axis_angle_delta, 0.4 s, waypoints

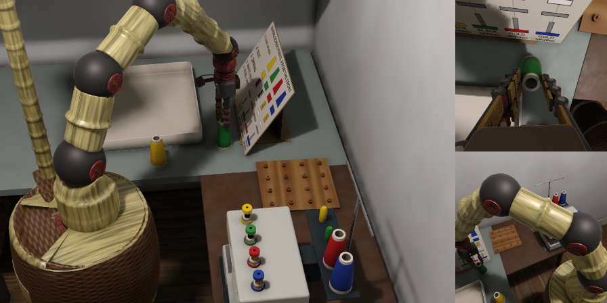R 579 286 118, -1 0 -100, -22 -97 1, 35. Base. Camera -168 -1185 1521, 33 65 -69, 89 -46 0

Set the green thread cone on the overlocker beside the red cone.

position: -0.1 0.0 0.8; gripper: 3.0
base: 0.0 0.0 0.0
